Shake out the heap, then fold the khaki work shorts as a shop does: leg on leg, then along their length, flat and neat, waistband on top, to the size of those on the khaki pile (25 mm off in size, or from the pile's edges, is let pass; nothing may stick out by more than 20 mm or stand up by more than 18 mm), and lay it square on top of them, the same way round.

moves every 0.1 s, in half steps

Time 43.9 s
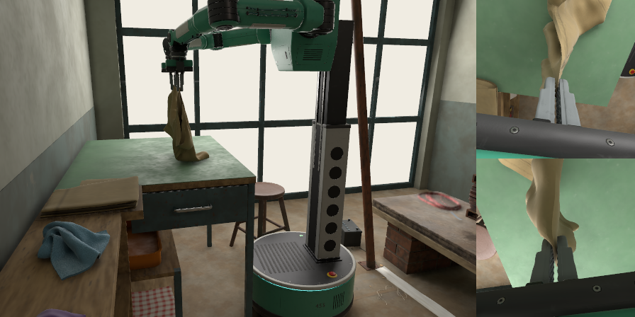C514 R419523701500600499404500472006e471459779 L437523636500600499596500527004e489453560

R502496498e496506494 Le498508502
Re496510494
Re496512496 Le500510500
hold
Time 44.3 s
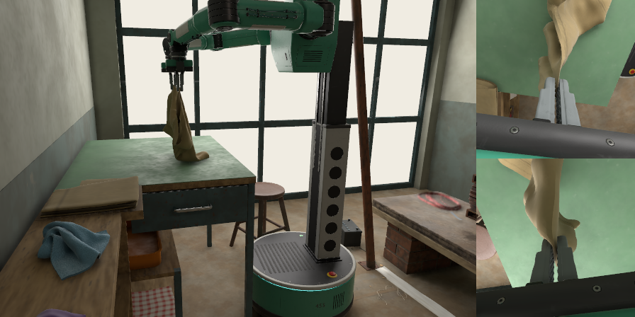C514 R419523700500600499404500472006e471460779 L437523636500600500596500527004e489454560

R504496500e496514496 Le498514500
Re496516496 Le498514500
Re496522494 L504498498e500518502
R502494498e496518494 Le500514502
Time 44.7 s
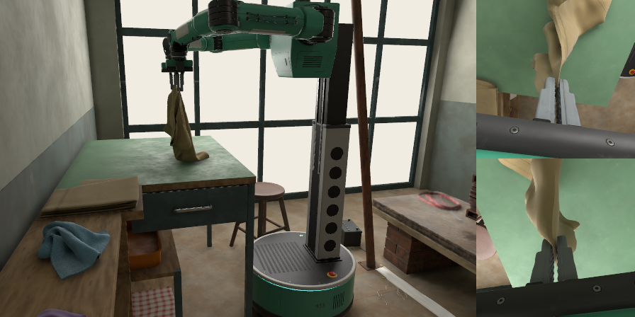C514 R419523701500600499404500472006e471463779 L437523636500600500596500527004e489456560

Re496518494 Le502516500
Re496522494 Le502522500
R502496498e496524494 Le500524502
Re496522494 Le500520502
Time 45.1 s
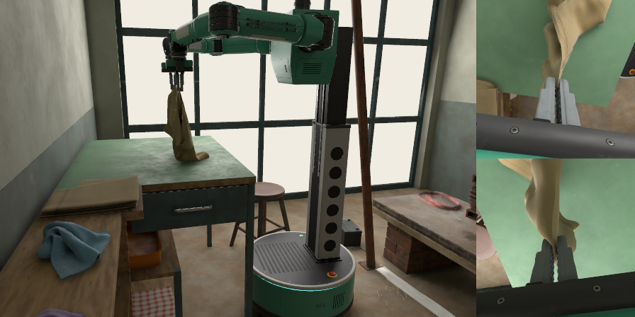C514 R419523701500600499404500472006e471467779 L437523636500600500596500527004e489460560

Re496522494 Le500518502
Re496522494 Le502518502
Re497522492 Le500520504
R502496498e495526492 Le500526504
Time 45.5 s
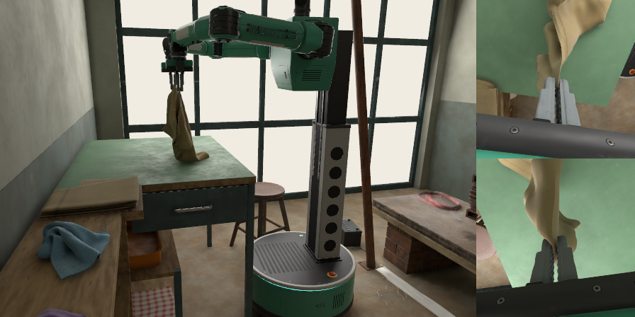C514 R419523701500600499404500472006e471471779 L437523636500600500596500527004e490463560

Re495526492 Le500526504
Re497524492 Le502522502
Re497526492 Le502522504
R502496498e495528490 L504496498e502524504
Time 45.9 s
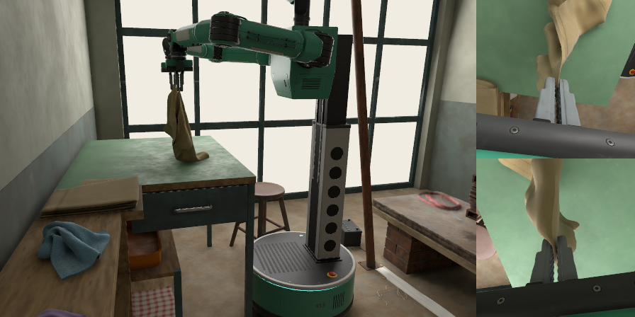C514 R419523701500600499404500472006e471477779 L437523636500600500596500527004e490468560

Re495528490 Le502526504
Re495526490 Le502526506
Re497526490 Le500526506
Re495526490 L502498498e500524506
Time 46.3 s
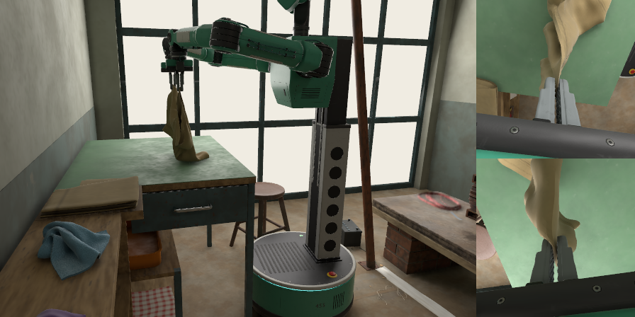C514 R419523701500600499404500472006e470482778 L437523636500600500596500527004e491473560

Re497522490 Le500520506
Re497520490 Le502520506
R502498496e497524488 Le501524508
Re495526488 Le501526508
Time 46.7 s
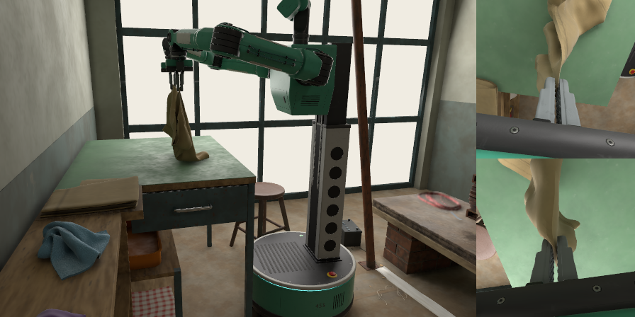C514 R419523701500600499404500472006e470487777 L437523636500600500596500527004e491477561

Re497526488 L504498498e501526508
Re497526488 Le501526508
Re497526488 Le501526510
R502498500500502500500e497524488 Le499524510
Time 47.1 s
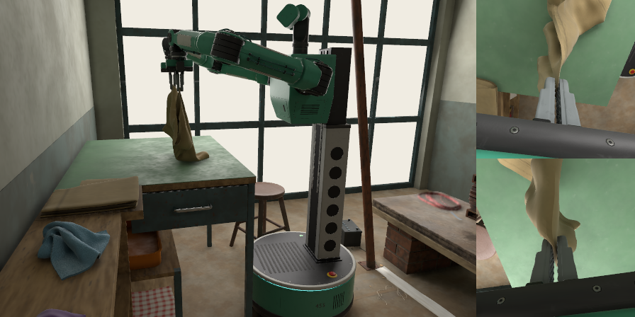C514 R419523701500600499404500472006e470492775 L437523636500600500596500527004e492482562

Re497520488 Le499520510
Re497518488 L502500498e499518508
Re497516490 Le499518508
Re497514490 Le500516506
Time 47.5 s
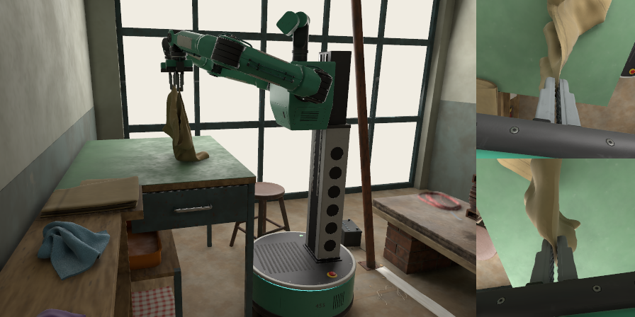C514 R419523701500600499404500473006e470496774 L437523636500600500596500527004e493486563

Re497512490 Le500514506
hold
Re497510492 Le498510506
hold
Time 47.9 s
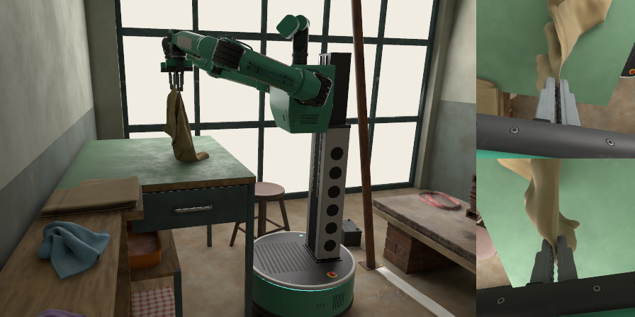C514 R419523701500600499404500473006e470497774 L437523636500600500596500527004e493487564

Re497508492 Le498510504
hold
hold
hold
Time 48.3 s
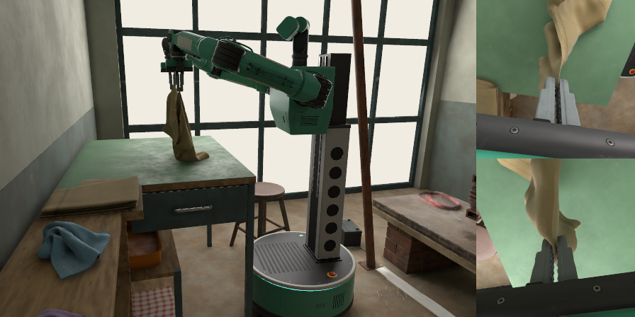C514 R419523701500600500404500473006e470498773 L437523636500600500596500527004e493488564

hold
hold
hold
hold
hold
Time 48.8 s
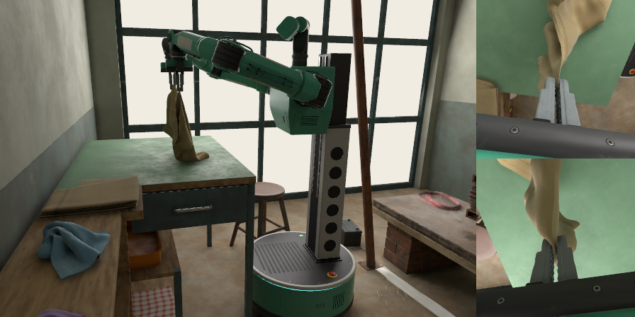C514 R419523701500600500404500473006e470498773 L437523636500600500596500527004e493488564

hold
hold
hold
hold
hold
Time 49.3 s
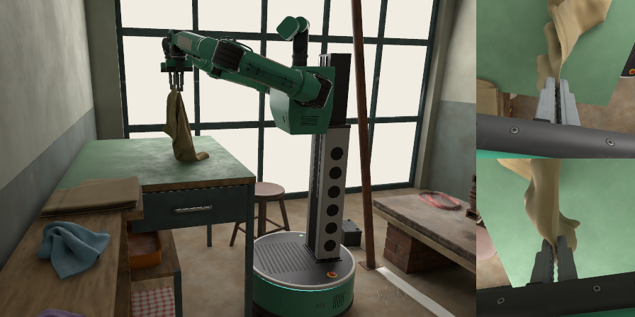C514 R419523701500600500404500473006e470498773 L437523636500600500596500527004e493488564

hold
hold
hold
hold
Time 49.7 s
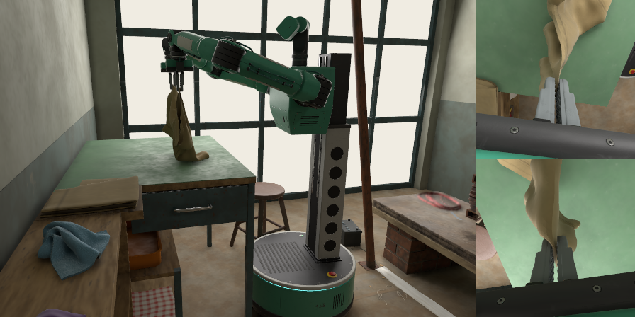C514 R419523701500600500404500473006e470498773 L437523636500600500596500527004e493488564

hold
R494506496500500506500 L496506496500500504500
R486514495497500510500 L486516493497500510500
R472530494497500512500 L475532488497500512500
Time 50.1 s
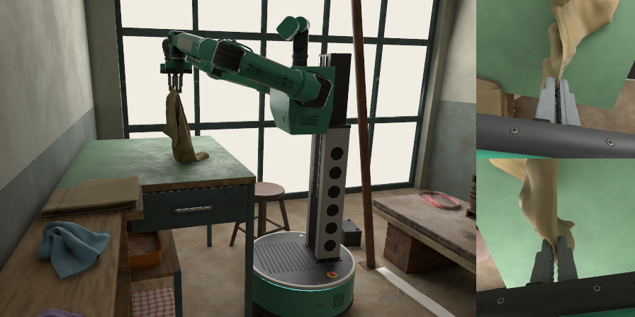C514 R416526700496600498404495473006e470499774 L434526635495600499596505527004e493489564

R462542492497500512500 L463544484497500512500
R451558489497500512500 L453558481497500512500
R443566488497500512500 L445566478497498512500
R439574488497500512500 L441574476497498512500
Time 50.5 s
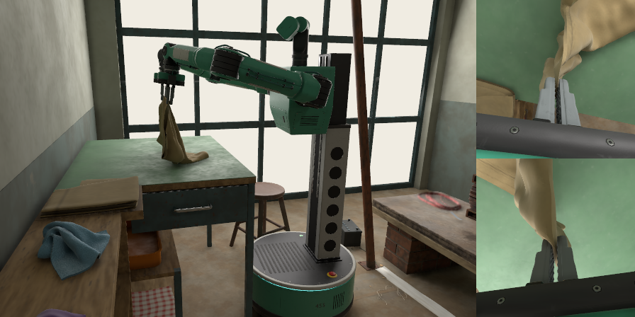C514 R405539698488599497405487473006e468505772 L423539631488599496595513527004e491494563

R437576486497498514500e485532479 L437576476497500512500
R437578486497498514500 L437580476497500512500
R437576486497500514500 L439578476497500512500
R441574486497500512500 L443574478497500514500
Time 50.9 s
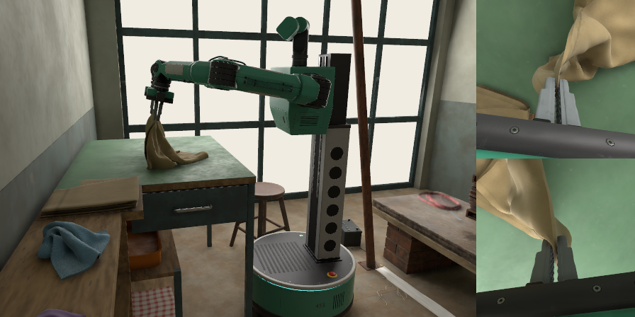C514 R391556695479598494406478473006e465513768 L410556626480598494594521527004e489503564

R445570486497500512500 L447570482497500514500
R449570487497500514500 L451572483497500512500
R451572485495500514500e488534471 L451572485497500512500
R451576485495500514500 L449576485497500514500
